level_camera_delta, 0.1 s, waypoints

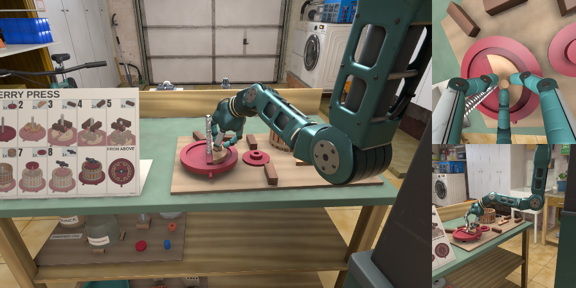R 11 376 706, -25 92 30, 59 39 -71, 22, tips 0 -19 151, 17 10 152, -17 10 152. Base. Camera 458, 0 47 88, 100 0 0

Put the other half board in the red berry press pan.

R502498500500500501507t500496501i502502500m497502501 B500500499
